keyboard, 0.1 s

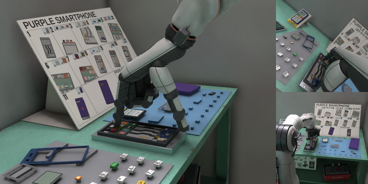R 8 291 695, 5 100 -2, -92 5 40, 98, tips 21 -15 175, 21 147 177, 8 62 105, -14 57 93, -30 55 85. Base. Camera 1098, -2 30 95, 100 5 0

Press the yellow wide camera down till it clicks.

> w1 q1 x1
